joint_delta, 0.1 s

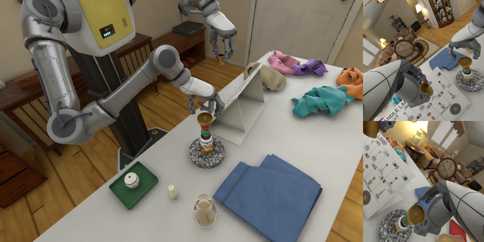R joints 37 38 -45 120 28 -85 48, 614 -126 1040, 0 0 -100, 96 30 0, 66, tips 12 10 134, 25 91 136, 7 92 136, -11 44 71. L joints 67 53 -68 131 45 -80 76, 586 83 1145, 0 0 -100, -96 30 0, 20, tips 16 -33 134, 26 -71 135, 7 -68 135, -11 -47 60. Torso joints 865. Camera 848 -564 1492, -44 56 -70, 85 51 -12

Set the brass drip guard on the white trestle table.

R498500499499498503499499t500500500i500500500m500499500r500500500 L501500500500501499500485t499482495i498511497m500507497r500500500
